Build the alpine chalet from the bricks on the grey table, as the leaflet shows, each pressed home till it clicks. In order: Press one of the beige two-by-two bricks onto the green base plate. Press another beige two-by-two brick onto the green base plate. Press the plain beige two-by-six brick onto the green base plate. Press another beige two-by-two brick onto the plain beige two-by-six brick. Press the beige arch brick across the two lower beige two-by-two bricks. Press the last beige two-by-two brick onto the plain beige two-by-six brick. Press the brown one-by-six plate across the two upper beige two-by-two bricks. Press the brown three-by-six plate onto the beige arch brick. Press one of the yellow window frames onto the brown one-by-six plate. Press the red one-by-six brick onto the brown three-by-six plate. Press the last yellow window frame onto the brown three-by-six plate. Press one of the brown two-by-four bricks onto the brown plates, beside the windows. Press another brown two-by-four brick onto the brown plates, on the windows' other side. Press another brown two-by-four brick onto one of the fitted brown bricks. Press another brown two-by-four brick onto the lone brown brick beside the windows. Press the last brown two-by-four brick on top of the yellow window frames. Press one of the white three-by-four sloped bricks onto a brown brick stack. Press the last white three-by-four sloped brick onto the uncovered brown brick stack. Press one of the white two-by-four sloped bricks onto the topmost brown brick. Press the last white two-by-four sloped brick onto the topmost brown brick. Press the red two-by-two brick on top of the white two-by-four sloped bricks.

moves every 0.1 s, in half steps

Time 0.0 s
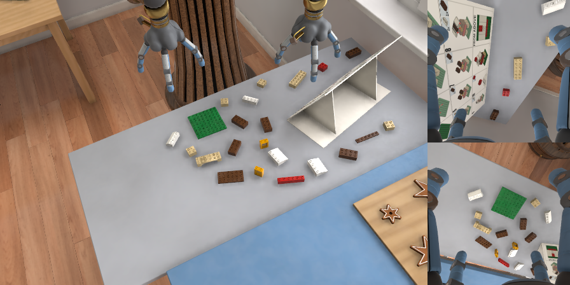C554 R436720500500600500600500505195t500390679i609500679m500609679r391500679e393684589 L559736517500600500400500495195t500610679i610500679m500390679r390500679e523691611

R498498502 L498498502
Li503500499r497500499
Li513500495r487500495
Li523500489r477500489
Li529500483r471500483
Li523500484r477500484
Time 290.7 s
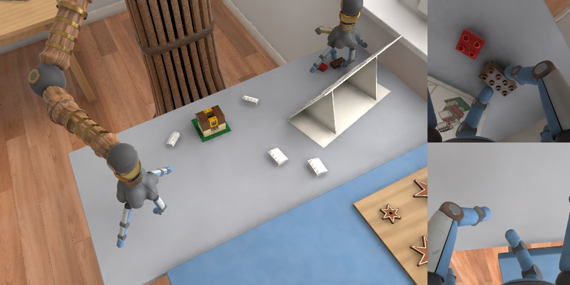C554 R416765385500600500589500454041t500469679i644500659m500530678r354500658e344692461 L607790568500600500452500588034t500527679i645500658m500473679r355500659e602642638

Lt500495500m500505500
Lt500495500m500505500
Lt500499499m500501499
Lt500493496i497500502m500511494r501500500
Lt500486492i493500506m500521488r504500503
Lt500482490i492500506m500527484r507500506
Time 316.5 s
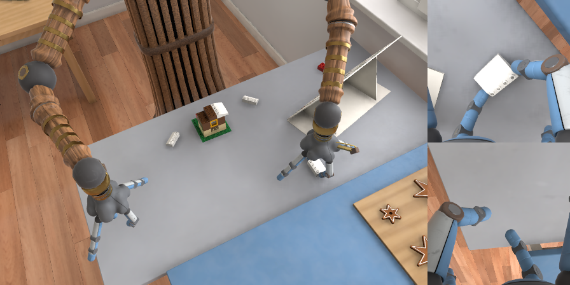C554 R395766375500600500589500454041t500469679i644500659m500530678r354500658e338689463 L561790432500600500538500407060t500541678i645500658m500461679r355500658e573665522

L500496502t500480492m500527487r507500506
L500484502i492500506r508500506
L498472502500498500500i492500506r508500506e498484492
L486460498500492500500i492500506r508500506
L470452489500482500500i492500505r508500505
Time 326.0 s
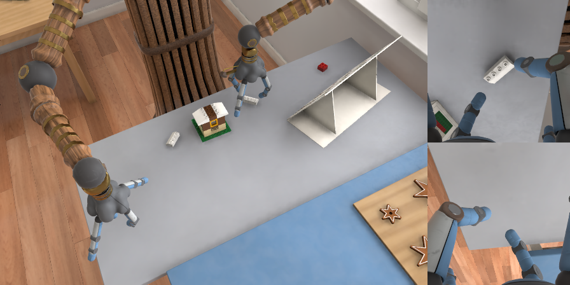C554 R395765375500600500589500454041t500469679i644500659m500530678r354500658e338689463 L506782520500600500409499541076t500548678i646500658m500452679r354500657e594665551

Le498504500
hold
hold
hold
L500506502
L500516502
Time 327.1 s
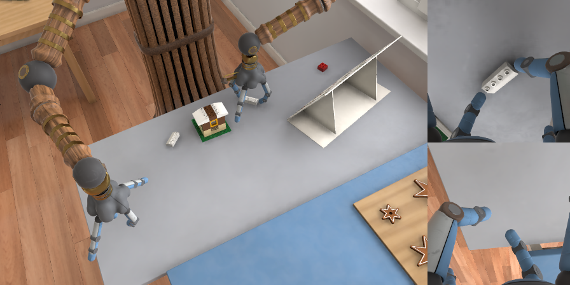C554 R395766375500600500589500454041t500469679i644500659m500530678r354500658e338689463 L506790520500600500409500541076t500548678i646500658m500452679r354500657e593674556

L500502502
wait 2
Lt500498500m500502500
Lt500496500m500504500
Lm500504500
Lt500496500m500504500
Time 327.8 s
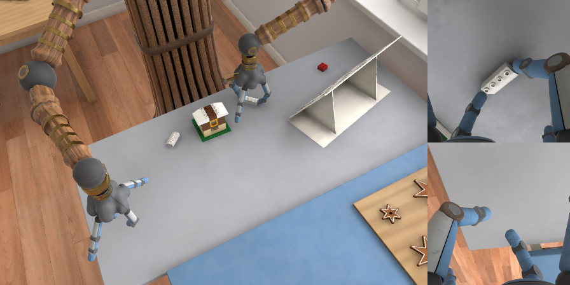C554 R395766375500600500589500454041t500469679i644500659m500530678r354500658e338689462 L506790520500600500409500541068t500544678i646500658m500456679r354500657e593675556

Lt500496500m500504500
Lt500496500m500504500
Lt500496500m500504500
Lt500496500m500504500
Lt500497499i499500501m500506498r501500501
Lt500490496i495500504m500516494r505500505
Lt500483492i492500506m500526488r508500506
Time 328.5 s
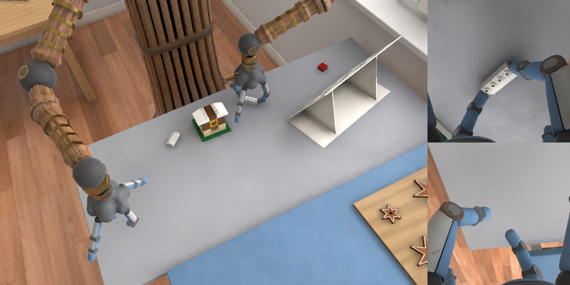C554 R395766375500600500589500454041t500469679i644500659m500530678r354500658e338689462 L506790520500600500409500541059t500539679i644500659m500460679r355500658e593675556

Lt500482492i492500506m500527488r508500506
L500496502t500481492i492500506m500527488r508500506
L500486502i492500505r508500506
L500470502i492500505r508500505
L498442500i492500505r508500505
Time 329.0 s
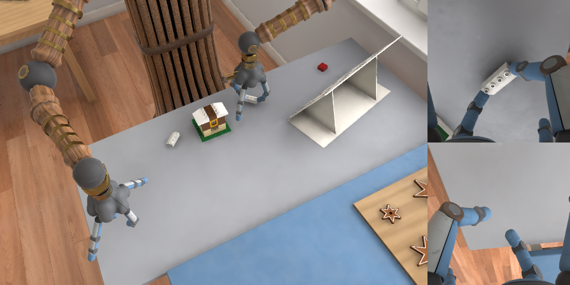C554 R395766375500600500589500454041t500469679i644500659m500530678r354500658e338689462 L506787520500600500409500541057t500538678i631500668m500461678r369500669e594673556

L494416498500504500500i494500504r508500505e510450484
L488402492500508500500i494500504r508500505e507436470
L478400483500512500500i493500504r509500505e495434456
L457422465502524500500i493500504
L434450444502538500500i493500504r505500502
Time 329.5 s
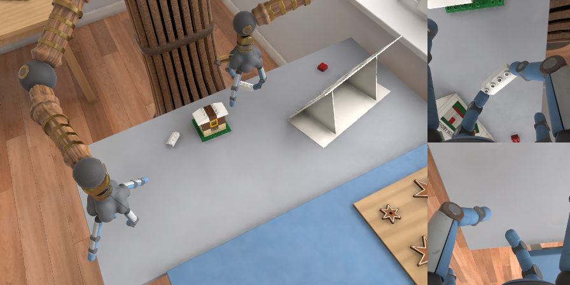C554 R395765375500600500589500454041t500469679i644500659m500530678r354500658e338689462 L501764516500600500414500551057t500538678i621500674m500461678r380500675e594659547

L418470430500548500500i494500503r504500501e429480386
L412480425500550500500e419480386
L412488425500550500500e415482396
L416490430498548500500e418486412
L430494442498540502500e430492434
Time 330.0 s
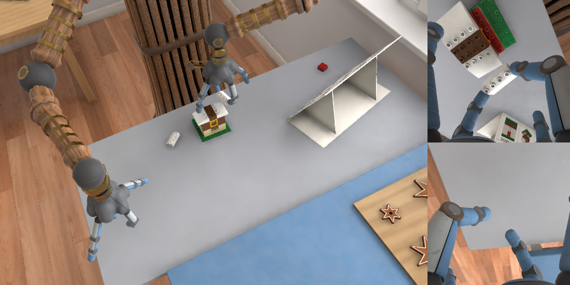C554 R395766375500600500589500454041t500469679i644500659m500530678r354500658e338689462 L478759495501600500445500584057t500538678i616500677m500461678r385500677e572653518

L447500456498532502500
L467506471498520502500
L482510485498510502500
L494508496500504500500
L500502502500502500500
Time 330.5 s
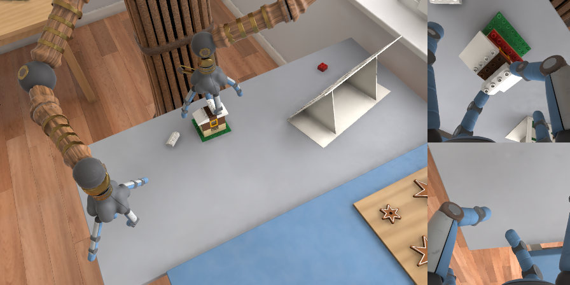C554 R395766375500600500589500454041t500469679i644500659m500530678r354500658e338689463 L469760487500600500461500592057t500538678i616500677m500461678r385500677e563654511

hold
hold
L500506504
L498512504
L498512504
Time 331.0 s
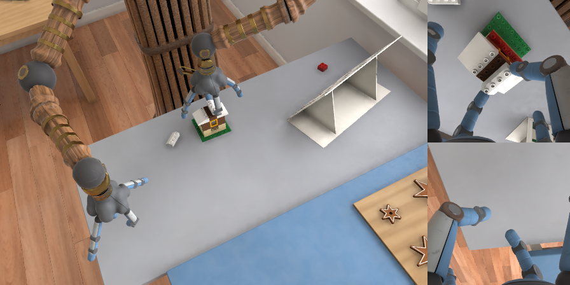C554 R395766375500600500589500454041t500469679i644500659m500530678r354500658e338689463 L468762488500600500461500592057t500538678i616500677m500461678r385500677e563655511

L500508502
L502510502
L502518502
L502522502
L502526502e494512498
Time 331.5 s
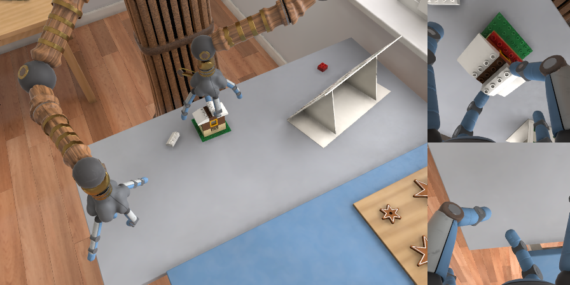C554 R395765375500600500589500454041t500469679i644500659m500530678r354500658e338689463 L468764488500600500461500592057t500537678i616500677m499461678r385500677e563657511

L502522502
hold
L502512504
L502506504
L502500504
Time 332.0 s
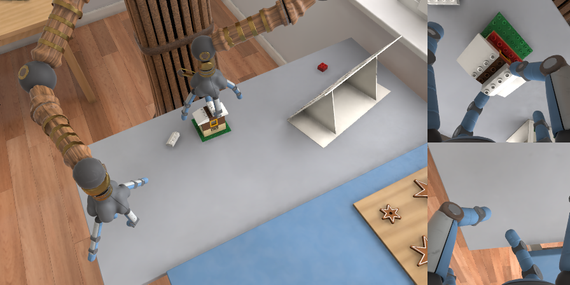C554 R395766375500600500589500454041t500469679i644500659m500530678r354500658e338689462 L468764488500600500461500592057t500538678i616500677m499461677r385500677e563656511

L502496504
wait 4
L502498502t500486494m500521492
Lt500495498m500507498
Lt500501500m500499500
Lt500501500m500499500
L500498502t500501500m500498500
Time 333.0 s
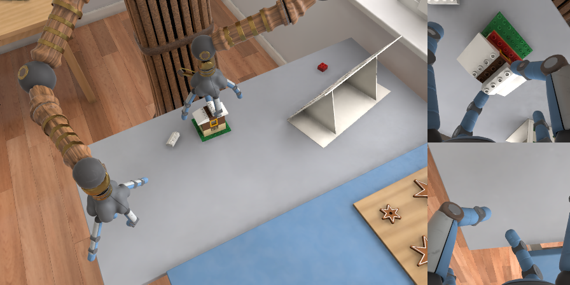C554 R395766375500600500589500454041t500469679i644500659m500530678r354500658e338689463 L468763488500600500461500592062t500541679i616500677m500459678r385500677e563656511

Lt500502500m500498500
Lt500506500i507500497m500494500r493500497
Lt500507500i518500490m500494500r482500490
Lt500505500i520500488r480500489
Li518500488r484500490
Li513500491r488500491
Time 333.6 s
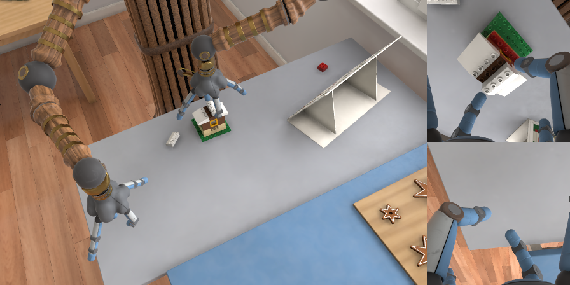C554 R395766375500600500589500454041t500469679i644500659m500530678r354500658e338689463 L468763488500600500461500592075t500548679i636500666m500453678r365500666e563656511

Li509500493r490500492
Li505500496
L502498504i502500498
L502496504i504500496
Lr499500499
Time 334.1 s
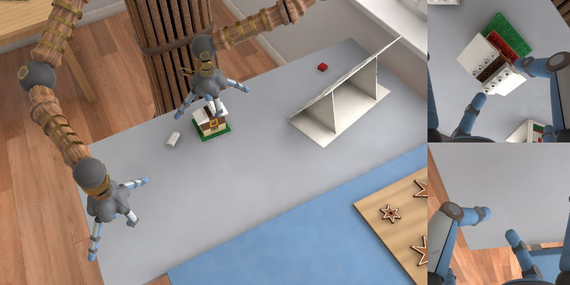C554 R395766375500600500589500454041t500469679i644500659m500530678r354500658e338689463 L468763488500600500461500592076t500548679i643500660m500453678r355500658e563656511

L500494502
L498488502i504500496
L494482500500504502500
L476476493500514502500e482482483
L456472487500524500500e459478467
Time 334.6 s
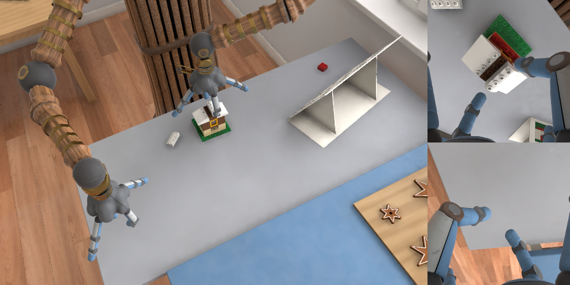C554 R395765375500600500589500454041t500469679i644500659m500530678r354500658e338689463 L466760487499600500466500594076t500548679i643500660m500453678r354500658e562654509

L427478480500536498500e431486452
L407490473500548500500e413494448
L403500471500552500500e403498449
L411508471498548500500e411506459
L425532476498540502500e423522472
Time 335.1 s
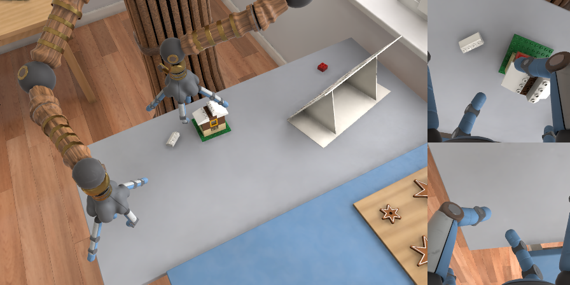C554 R395766375500600500589500454041t500469679i644500659m500530678r354500658e338689463 L443758479501600501507499600076t500548679i643500660m500453678r354500657e539652496

L438558482498534502500e427536480
L448576487498528500500e434548488
L452582487498524502500e434550492
L462572489498520502500e446544496
L472556493498516502500
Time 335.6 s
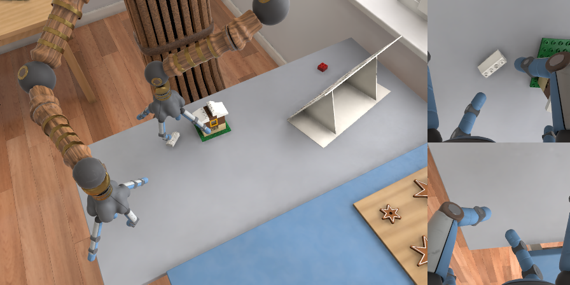C554 R395766375500600500589500454041t500469679i644500659m500530678r354500658e338689463 L428777474501600501533499594076t500548679i643500660m500453678r354500657e520662493

L484540498498510502500
L492524500
L498510502498502500500
hold
hold
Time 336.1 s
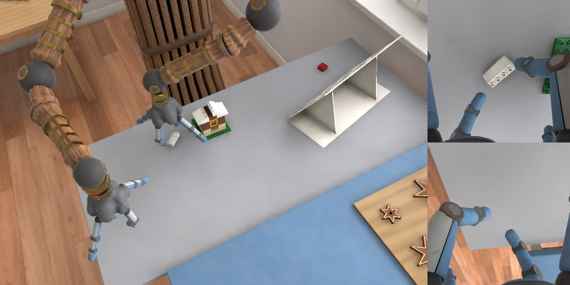C554 R395766375500600500589500454041t500469679i644500659m500530678r354500658e338689462 L425783474500600500538500592076t500548679i643500660m500453678r354500657e517666493

L502506502
L502514502
L502524502
L502530502
L500526504e492514504
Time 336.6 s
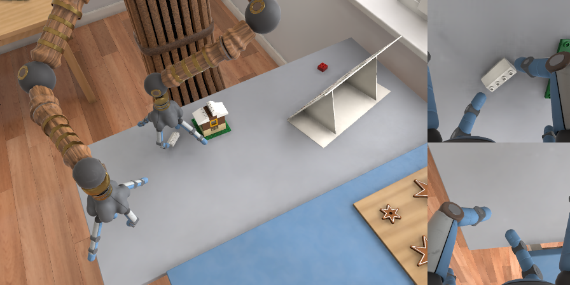C554 R395766375500600500589500454041t500469679i644500659m500530678r354500658e338689462 L426788473500600500538500592076t500548679i643500660m500453678r354500657e516670494

L500514504e490504500
L502506502
hold
hold
hold
Lt500495500i503500497m500504500
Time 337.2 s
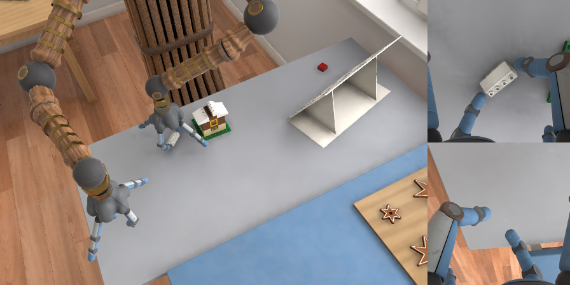C554 R395766375500600500589500454041t500469679i644500659m500530678r354500658e338689463 L426790473500600500538500592076t500548679i643500660m500453678r354500657e515670494

hold
hold
Lt500496500m500504500
Lt500496500
Lt500496500m500504500
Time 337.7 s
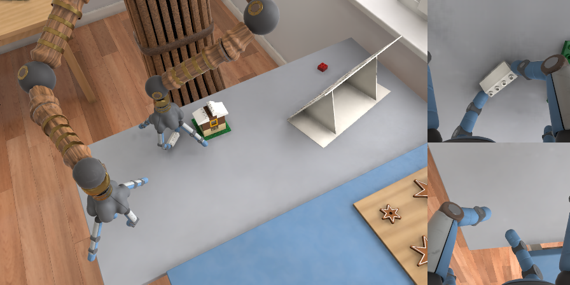C554 R395766375500600500589500454041t500469679i644500659m500530678r354500658e338689463 L426790473500600500538500592061t500540679i642500661m500459679r354500657e515670494

Lt500496500m500504500
Lt500498499m500503499
Lt500491496i501500499m500514495r505500504
Lt500484493i497500502m500523490r508500506
L500490504t500482492i494500505m500526488r508500506
L502478504t500481492i493500505m500526488r508500506
L508454504500496500500i495500503r508500506
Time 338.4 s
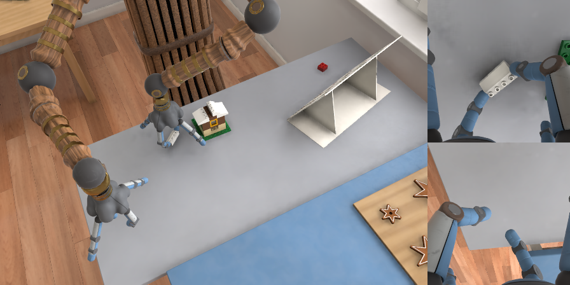C554 R395766375500600500589500454041t500469679i644500659m500530678r354500658e338689463 L426787474500600500538500592057t500538678i633500668m499461678r364500665e516669494

L518428507500490500500i496500503r508500505e532460495
L528406511500484500500i493500504r508500505e546446495
L540394515500476500500r508500505e558440500
L554398518502468500500i497500502r507500504e570444508
L563414522502462500500i495500502r507500504e576456516
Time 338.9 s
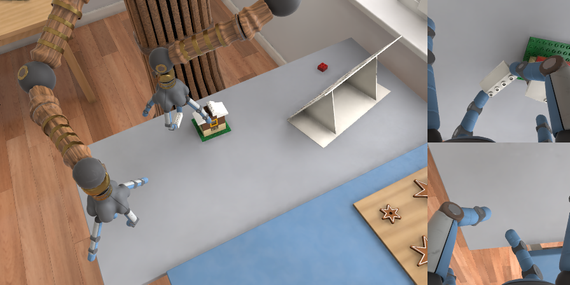C554 R395765375500600500589500454041t500469679i644500659m500530678r354500658e338689462 L436762477499600499517501599057t500537678i626500672m499461678r376500672e530655494

L579440526502452498500r507500504e581468524
L595464533502442500500e591484537
L597482533502440500500i495500502r505500503
L585494528502448500500i494500503r504500502
L559502522502462498500
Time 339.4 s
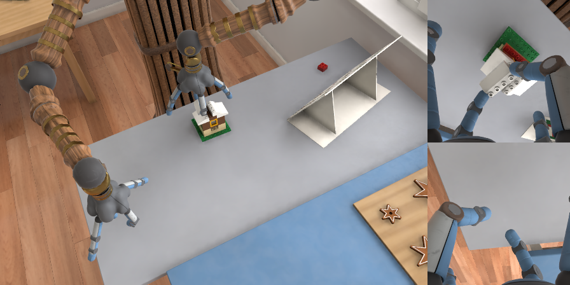C554 R396765375500600500589500454041t500469679i644500659m500530678r354500658e338689463 L459755484499600500468500595057t500537678i617500676m499461678r384500677e555651504

L536508513500478498500e526502517
L518508507500490498500e510500506
L506504504
hold
hold
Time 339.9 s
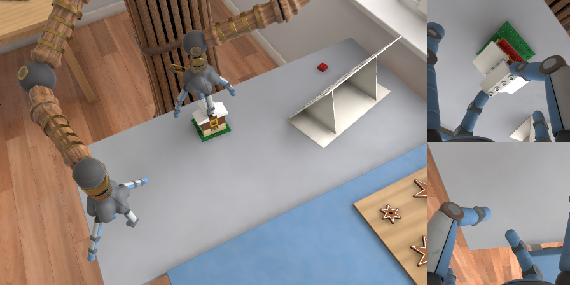C554 R395766375500600500589500454041t500469679i644500659m500530678r354500658e338689463 L462756485500600500461500592057t500537678i615500677m499461678r384500677e559652507

hold
L500508504
L498520504
L500526504
L502526504
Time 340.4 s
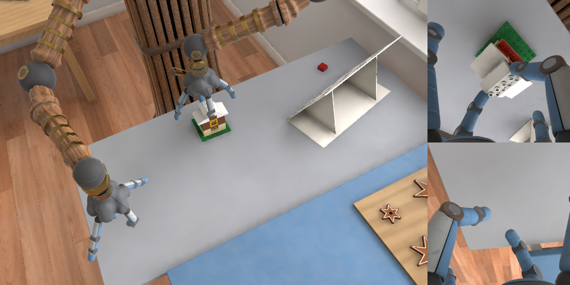C554 R395766375500600500589500454041t500469679i644500659m500530678r354500658e338689463 L462761485500600500461500592057t500537678i615500677m499461678r384500677e558655507

L502518504
L502510504
L500510502
L500516502
L502522504e494508498
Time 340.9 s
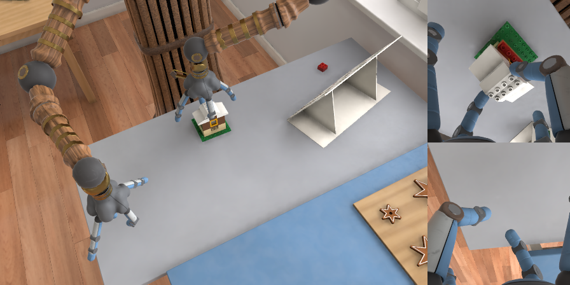C554 R395765375500600500589500454041t500469679i644500659m500530678r354500658e338689463 L462763486500600500462500592057t500537678i615500677m499461677r384500677e558657507

L502526504
L502522502
L502518502
L502512502
L502506502
L502500502
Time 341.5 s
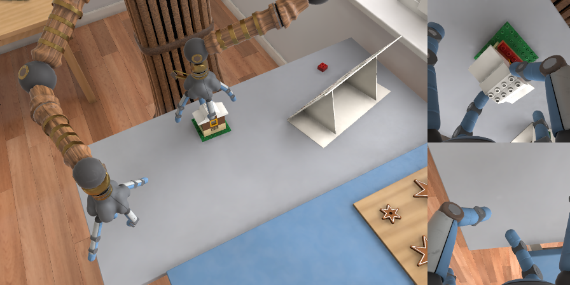C554 R395766375500600500589500454041t500469679i644500659m500530678r354500658e338689462 L462764485500600500462500592057t500537678i615500677m499461677r384500677e557657507

L502496504
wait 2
Lt500486494m500520492
Lt500495498m500507498
L500498502t500501500m500499500
Lt500501500
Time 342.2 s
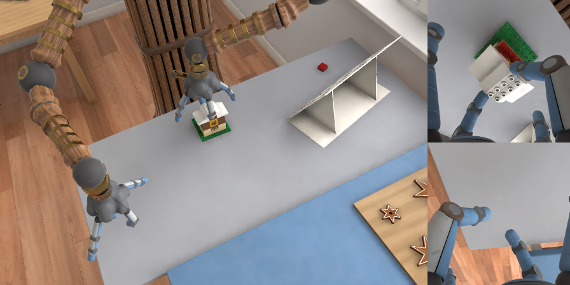C554 R395766375500600500589500454041t500469679i644500659m500530678r354500658e338689463 L462764486500600500461500592061t500539678i615500677m499459678r384500677e557657507

Lt500502500m500499500
L502498502t500502500m500498500
Lt500503500m500497500
hold
Lt500504500i512500494r489500494
Li519500490m501499501r483500491
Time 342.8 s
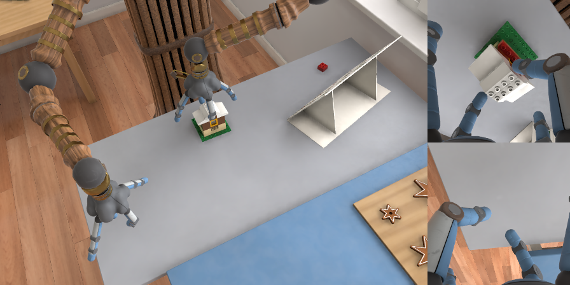C554 R395766375500600500589500454041t500469679i644500659m500530678r354500658e338689463 L462763485500600500461500592069t500544678i621500675m499456678r379500675e558657507

Lt500503500i519500489m501499501r483500490
Li515500490m501498501r484500489
Li510500492r486500490
L500498504i509500492r490500492
L500496504i505500496r494500495
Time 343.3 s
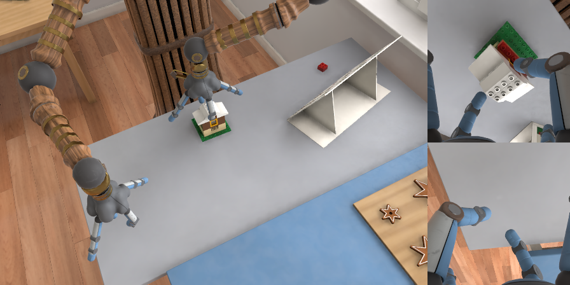C554 R395766375500600500589500454041t500469679i644500659m500530678r354500658e338689463 L462763486500600500461500592073t500546678i639500663m500454679r357500660e558657507

L500496502i503500497
L502494502i503500497r497500497
L502488504i505500496
L506480506i503500497r497500497
L520470515r497500497e520476509
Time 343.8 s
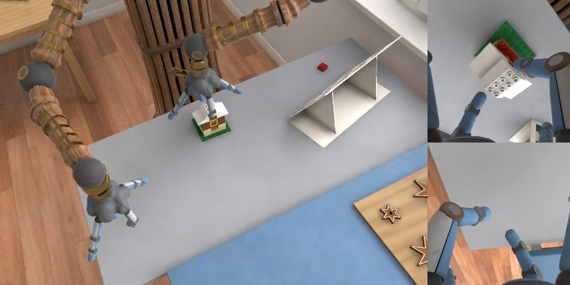C554 R395766375500600500589500454041t500469679i644500659m500530678r354500658e338689463 L463760486500600500462500592073t500546678i640500663m500454679r360500662e558655507

L539466525500498500500i505500496r497500497e537470521
L565476542500496500500i504500497r497500497e561476542
L586492554500494500500r494500494e578482560
L596500561500492500500i505500496e582488572
L598502561500492500500i504500496e580482578
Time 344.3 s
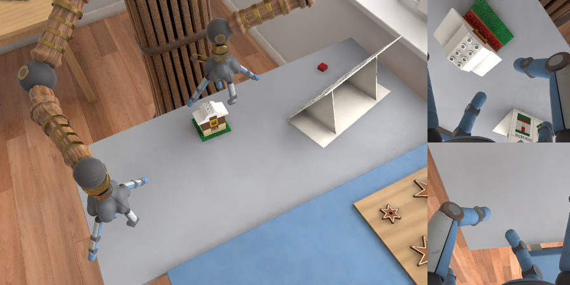C554 R396766375500600500589500454041t500469679i644500659m500530678r354500658e338689463 L484756499500600499457501590073t500546678i643500660m500454679r360500663e576649521

L600502563500494500500e578476586
L598504563502494498500i503500497e572478588
L598512561502492498500i503500497e565484594
L596520561502492500500e561480598
L596524561500492500500e555480602
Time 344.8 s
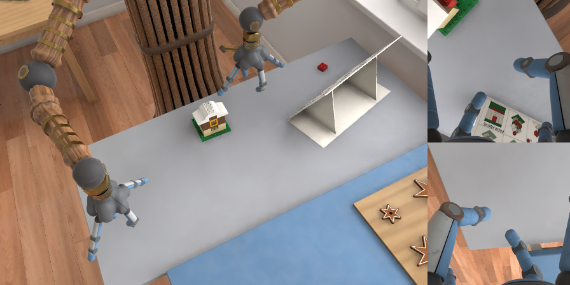C554 R395766375500600500589500454041t500469679i644500659m500530678r354500658e338689463 L510760515499600499451500587073t500546678i642500661m500454679r360500663e596643547

L598526561500494498500i503500497e545482599
L596526561500494498500e541480603
L596526561502492500500i503500497e533478603
L596526561502492500500i503500497e525474599
L594528561500494500500i503500497e519472595
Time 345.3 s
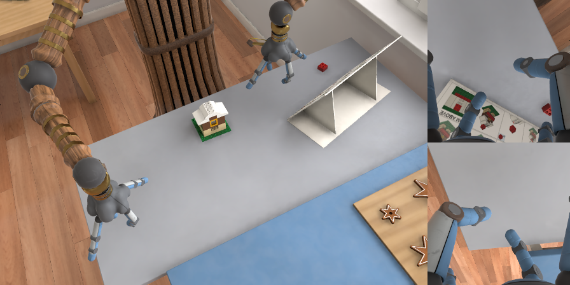C554 R395765375500600500589500454041t500469679i644500659m500530678r354500658e338689463 L537767531499600500446500584073t500546678i639500663m500454679r360500663e607638576

L596526559500494498500i503500497e513472588
L596528559500492498500i503500497e510474586
L596526561500492500500e504468578
L594526561500492500500e500470568
L596526561500492500500e498472566
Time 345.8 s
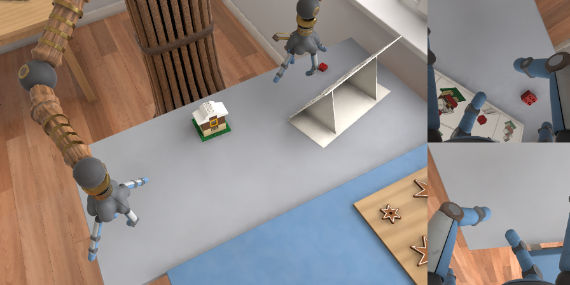C554 R395765375500600500589500454041t500469679i644500659m500530678r354500658e338689462 L563775547500600500440500580073t500546678i637500665m500454679r360500663e609629600

L594526559500494498500i506500495e495500590
L590524557500494498500e489532620
L584522554500494500500e480548625
L571520546500494500500i505500496e475554607
L555518536500496498500i505500496e476554583
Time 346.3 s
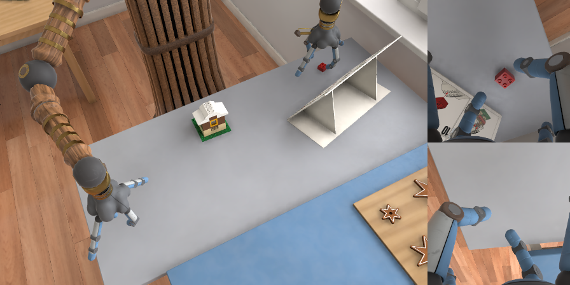C554 R396765376500600500589500454041t500469679i644500659m500530678r354500658e338689462 L585781561499600500436499577073t500546678i641500662m500454679r360500663e605636630

L535514523i505500496e480544555
L520508513500498498500i504500496e489526528
L508504504e496516510
hold
hold
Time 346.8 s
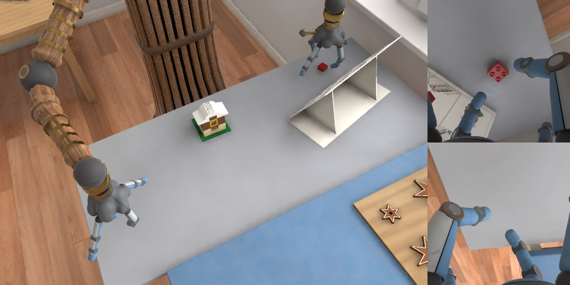C554 R396765375500600500589500454041t500469679i644500659m500530678r354500658e338689462 L590783563500600500435500576073t500546678i645500658m500454679r360500663e602642639

hold
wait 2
L496500502
hold
L496498500
L498498500
